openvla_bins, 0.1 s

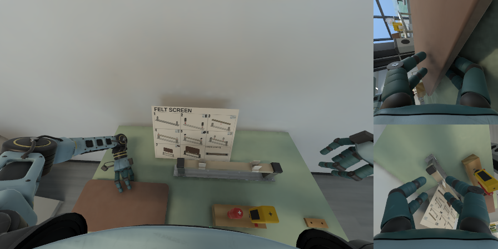R 442 113 381, -14 53 84, -62 61 -49, 35, tips 18 -25 131, 19 26 132, -19 25 131, -19 -25 131. L -284 293 590, 29 94 -16, -15 21 97, 34, tips 18 25 131, 19 -25 131, -19 -25 131, -19 25 131. Base. Camera 678, 0 -63 -78

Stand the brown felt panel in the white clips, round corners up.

128 128 128 128 128 128 79 128 128 128 128 128 128 128 128 128 128 128 128 128 128 128 128 128 128 76 128 126 128 128 130 128 128 130 128 128 126 128 128 128 128
